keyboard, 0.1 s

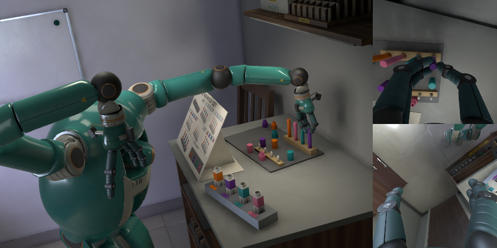R -222 486 920, 0 100 0, 38 0 93, 126, tips 0 -75 146, 12 74 147, -12 74 147. L 399 716 1551, 16 98 7, 39 0 -92, 5, tips 0 11 145, 12 -11 146, -12 -12 146. Base. Camera 832, -5 37 93, 99 14 0

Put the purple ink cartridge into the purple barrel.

L> x5
